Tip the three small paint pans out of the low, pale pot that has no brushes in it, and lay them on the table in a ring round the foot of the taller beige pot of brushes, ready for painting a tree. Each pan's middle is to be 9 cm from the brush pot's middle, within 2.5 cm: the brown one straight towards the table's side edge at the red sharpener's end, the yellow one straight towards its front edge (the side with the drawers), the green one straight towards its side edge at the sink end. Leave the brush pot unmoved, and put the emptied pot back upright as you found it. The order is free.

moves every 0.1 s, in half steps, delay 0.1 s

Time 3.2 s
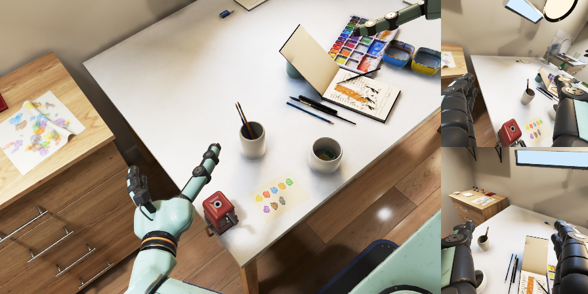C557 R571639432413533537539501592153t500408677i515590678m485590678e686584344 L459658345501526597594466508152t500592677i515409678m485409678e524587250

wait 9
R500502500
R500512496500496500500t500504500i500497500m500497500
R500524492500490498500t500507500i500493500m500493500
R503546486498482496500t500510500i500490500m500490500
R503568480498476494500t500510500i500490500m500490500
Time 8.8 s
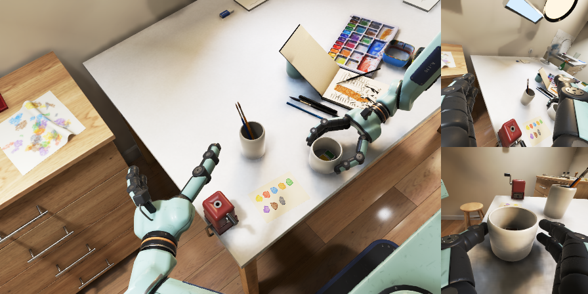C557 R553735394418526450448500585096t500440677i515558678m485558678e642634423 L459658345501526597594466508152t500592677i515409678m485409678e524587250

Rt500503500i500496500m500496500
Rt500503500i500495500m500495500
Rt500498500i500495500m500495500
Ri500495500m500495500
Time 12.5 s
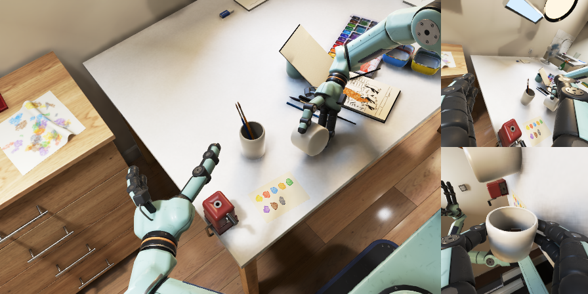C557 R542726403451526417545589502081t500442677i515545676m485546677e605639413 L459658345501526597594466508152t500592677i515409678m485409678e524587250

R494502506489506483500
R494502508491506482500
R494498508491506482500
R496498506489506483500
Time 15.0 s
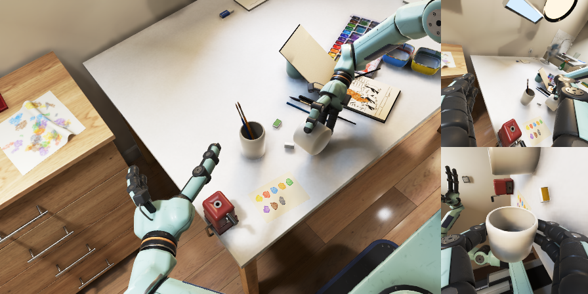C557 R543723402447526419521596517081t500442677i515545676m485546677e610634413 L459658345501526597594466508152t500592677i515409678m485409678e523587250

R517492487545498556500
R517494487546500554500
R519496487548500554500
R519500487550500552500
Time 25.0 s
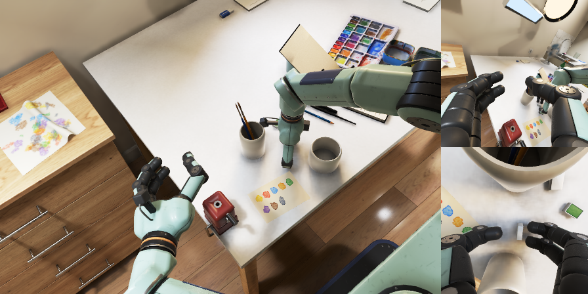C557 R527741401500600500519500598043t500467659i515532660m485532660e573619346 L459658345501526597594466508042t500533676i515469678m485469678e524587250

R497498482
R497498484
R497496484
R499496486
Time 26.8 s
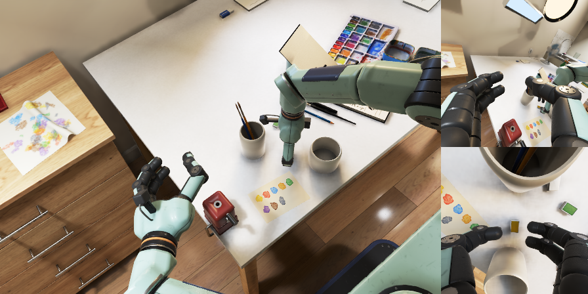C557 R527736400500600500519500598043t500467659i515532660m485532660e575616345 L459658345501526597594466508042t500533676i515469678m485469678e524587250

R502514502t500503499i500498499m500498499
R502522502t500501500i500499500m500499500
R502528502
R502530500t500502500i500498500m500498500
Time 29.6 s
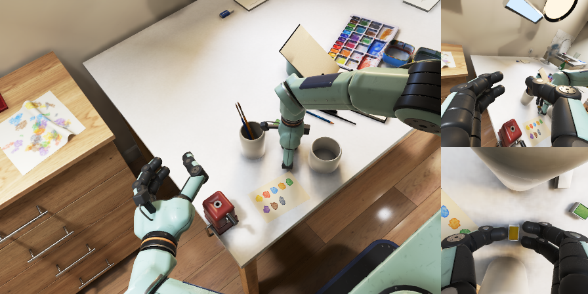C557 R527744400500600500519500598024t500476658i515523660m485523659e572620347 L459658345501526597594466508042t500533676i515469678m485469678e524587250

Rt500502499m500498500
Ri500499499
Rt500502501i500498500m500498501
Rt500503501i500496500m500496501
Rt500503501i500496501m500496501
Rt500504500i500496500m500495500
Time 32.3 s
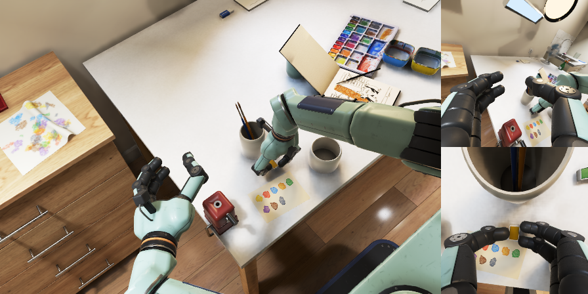C557 R513739388491599504580505560016t500480658i515519660m485518660e569624327 L459658345501526597594466508042t500533676i515469678m485469678e524587250

R496518502494500490500
R500512502
hold
hold
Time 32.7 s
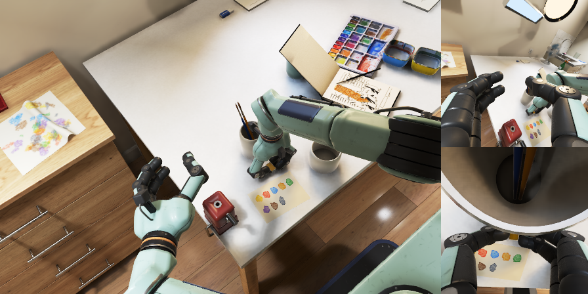C557 R512743389501600500581500559016t500480658i515519660m485518660e564631331 L459658345501526597594466508042t500533676i515469678m485469678e524587250

hold
Rt500501500i500499500m500499500
R502500498t500500499i500499500m500499500
Rt500499500i500501500m500501500
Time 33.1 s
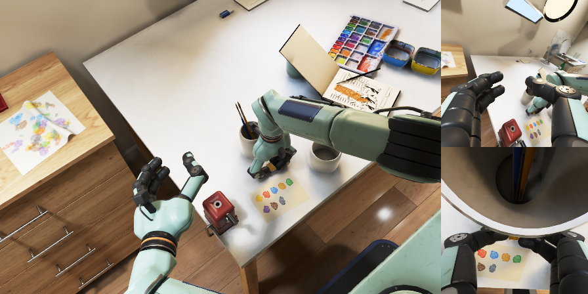C557 R513744389500600500580500559016t500480658i515519660m485518660e564631331 L459658345501526597594466508042t500533676i515469678m485469678e523587250

R502498500t500499500
R500494502t500499500i500502500m500502500
R500488504t500498500i500502500m500502500
R508478510504500502500t500495500i500505500m500506500
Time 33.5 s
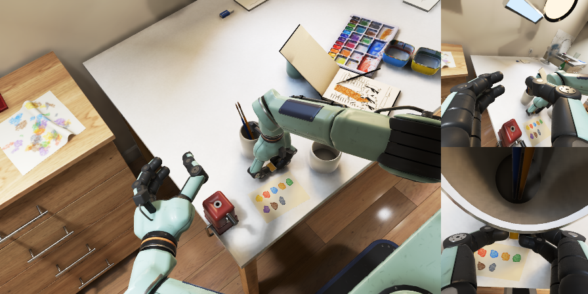C557 R513743389500600500580500560019t500478658i515520660m485519660e564631331 L459658345501526597594466508042t500533676i515469678m485469678e523587250

R517468521508500504500t500492500i500508500m500509500
R530460533512498509500t500490500i500510500m500511500
R542456548513496515500t500493501
R547458560511494521500t500496500
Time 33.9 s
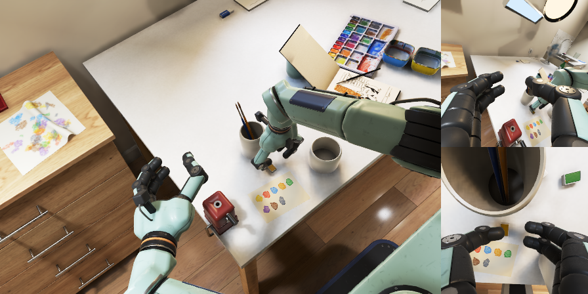C557 R517736394495600506580500560037t500469658i515529660m485529660e568625329 L459658345501525597594466508042t500533676i515469678m485469678e523587250

R547462566507494524500
R541468570497504524500
R533476566487518519500
R523482563477534513500e515496569
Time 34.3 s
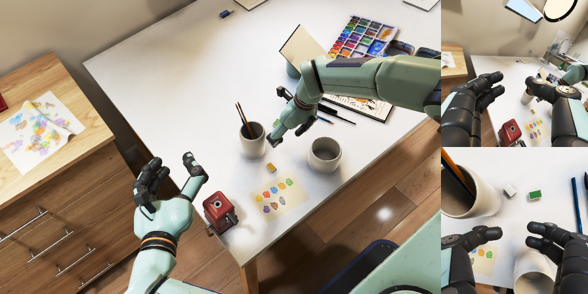C557 R525729407480597509578511561042t500467658i515531660m485532660e579610340 L459658345501525597594466508042t500533676i515469678m485469678e523587250

R511486557472546507500
R496494548472552503500
R478504537474552501500
R457516522480552499500
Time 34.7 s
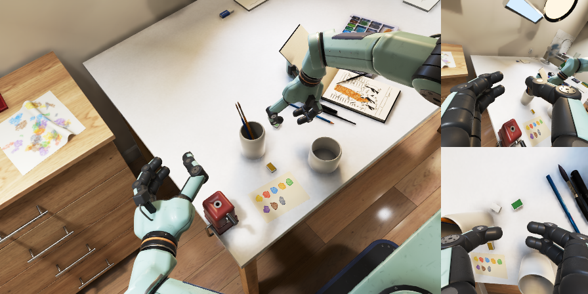C557 R528726419474597498592525531042t500467658i515531660m485532660e580612352 L459658345501526597594466508042t500533676i515469678m485469678e524587249

R441522511486550497500
R438524503490544496500
R442522499494536498500
R456518500496526498500
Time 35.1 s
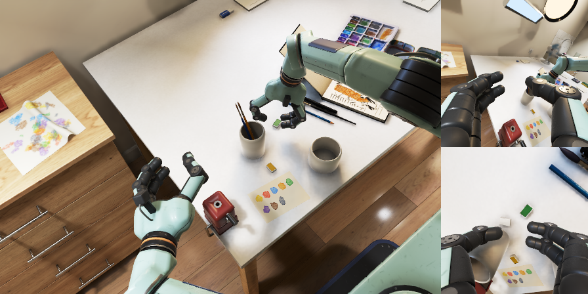C557 R515731422476597496597524489042t500467658i515531660m485532660e570625354 L459658345501526597594466508042t500533676i515469678m485469678e524587249

R472510499498516500500
R488504499500508500500
hold
hold
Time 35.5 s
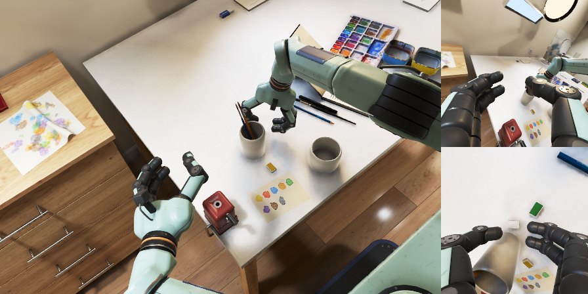C557 R510733422477597497595522478042t500467658i515531660m485532660e566631352 L459658345501526597594466508042t500533676i515469678m485469678e524587250

hold
R500500500
hold
R498504500500502496500
R494510502498502490500
R488520501497504484500
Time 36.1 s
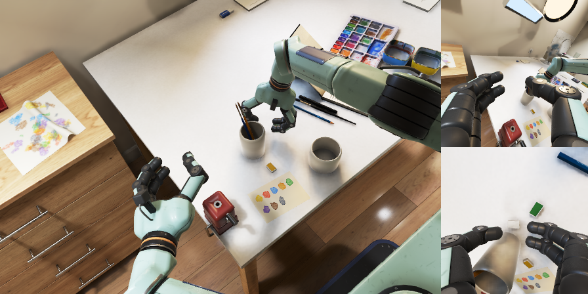C557 R510733422477597497595522478042t500467658i515531660m485532660e566632352 L459658345501526597594466508042t500533676i515469678m485469678e524587250

R488528499497506478500
R488532499497506476500
R488532499497506480500
R494530502499504486500
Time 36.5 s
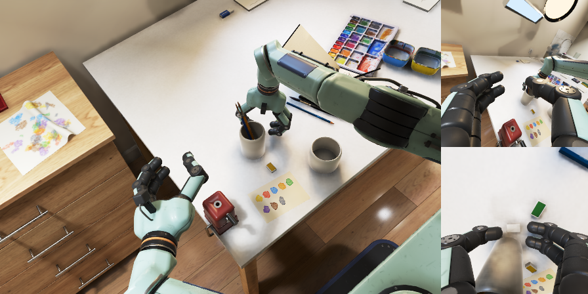C557 R507738422492600496596507474042t500467658i515531660m485532660e562643355 L459658345501526597594466508042t500533676i515469678m485469678e524587249

R498522500
R500512500
R500508500
hold
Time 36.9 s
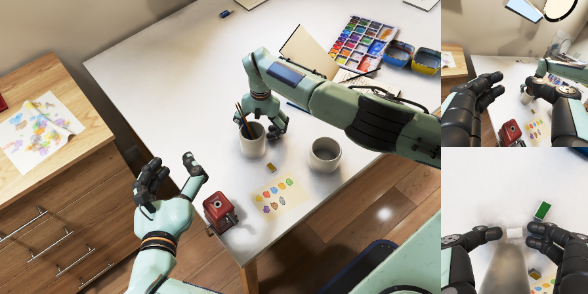C557 R507743422498600495596500472042t500467658i515531660m485532660e560649357 L459658345501526597594466508042t500533676i515469678m485469678e524587250

hold
hold
Rt500506500i500497500m500496499
Rt500508500i500496500m500495499
Ri500496501m500495500
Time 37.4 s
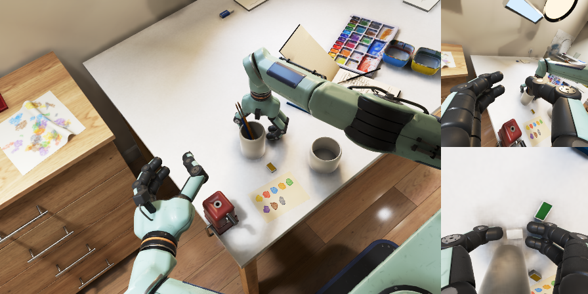C557 R507744422498600495596500472038t500470658i515530660m485530660e560649357 L459658345501526597594466508042t500533676i515469678m485469678e524587250

Rt500503500i500496500m500495500
Ri500495500m500495500
Rt500501500i500495500m500495500
Rt500502500i500495500m500499500
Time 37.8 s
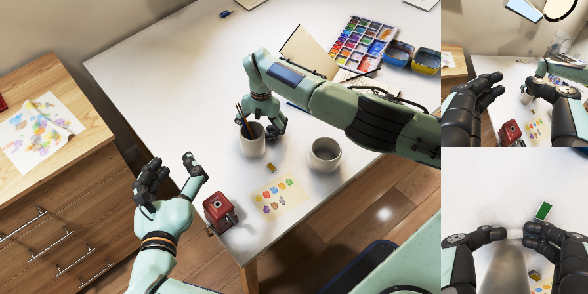C557 R507744422498600495596501472029t500475658i515526660m485525660e560649357 L459658345501526597594466508042t500533676i515469678m485469678e524587250

Rt500497500i500495500m500501500
Ri500495500
Rt500499500i500501500m500499500
Rt500503499i500500499m500498499
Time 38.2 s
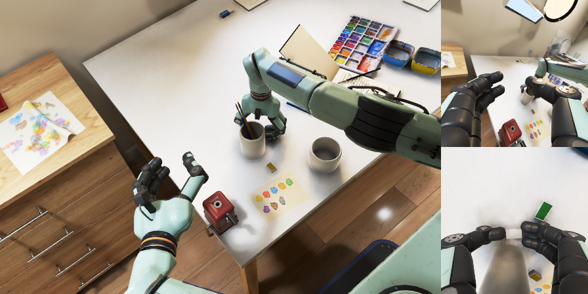C557 R507744422498600495596501472028t500472658i515519660m485525660e560649357 L459658345501526597594466508042t500533676i515469678m485469678e524587250

hold
hold
Ri500499500m500498500
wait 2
R500494500t500502500 Lt500497500i500503500m500503500
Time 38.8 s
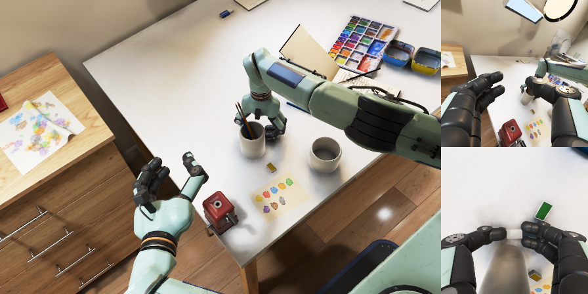C557 R507744422498600495596501472025t500474658i515520659m485524660e560649357 L459658345501526597594466508042t500533676i515469678m485469678e524587250

R500486500502502502500i500499500 Lt500495499i500505499m500505499
R502472502508502506500 Lt500499500i500501500m500501500
R506460504513500513500t500502500i500499500 Lt500497500i500502500m500502500
R512448511515496517500i500499500m500499500 Lt500500501i500500501m500500501
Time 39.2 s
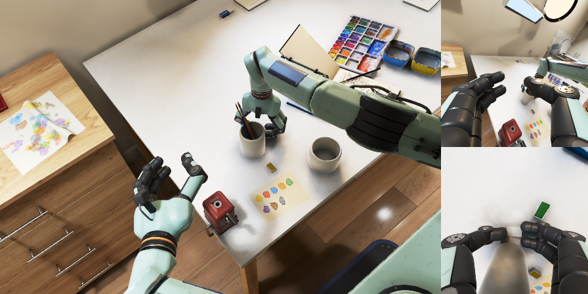C557 R507741422496600498596503471023t500476658i515520660m485522660e560646355 L459658345501526597594466508036t500530676i515472678m485472678e524587250

R517444517513490521500e522436467
R521448517507478520500t500504500i500496500m500496500 Lt500501500
R522454509501464520500t500505500m500495500
R518460497497452524500i500496500m500495500
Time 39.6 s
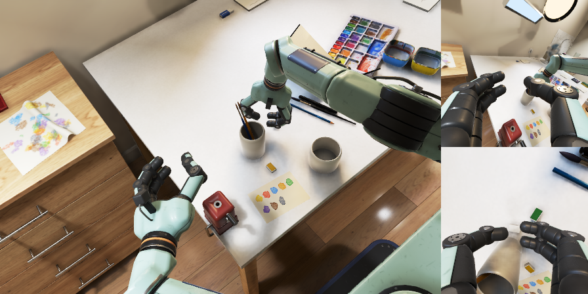C557 R510729425481598505596519481019t500478658i515518659m485521660e565633349 L459658345501525597594466508036t500530677i515472679m485472679e524587250

R515466485495444528500t500503500i500496500m500495500 Li500500499m500500499
R511472480495446528500t500503500i500496500m500495500
R507484488497468516500t500503500i500496500m500495500
R502494496t500504500i500496500m500495500
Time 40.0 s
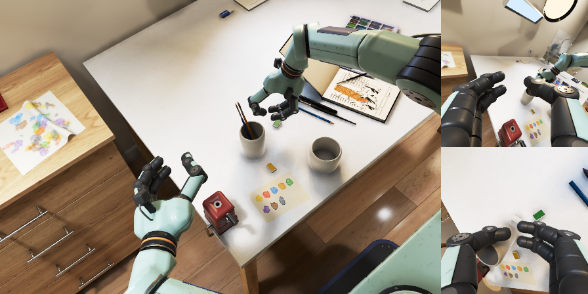C557 R512722423465593494593536512010t500482658i515514660m485515660e578617360 L459658345501525597594466508036t500530676i515472678m485472678e524587250

Rt500504500i500496500m500495500
R500500500500500500500t500504500i500496500m500495500
Rt500504500
Rt500504500
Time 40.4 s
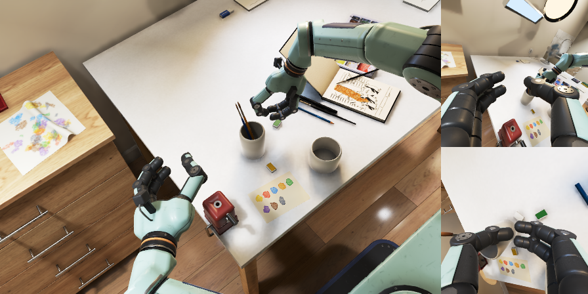C557 R512721422462592490589540521000t500487658i515509660m485510660e579616361 L459658345501526597594466508036t500530676i515472678m485472678e524587249

Rt500499500i500501500m500501500
R498504500498506498500t500494501i500506501m500506501
R496510500498514494500t500485501i500516501m500516501
R492522500495526488500t500480500i500522500m500519500
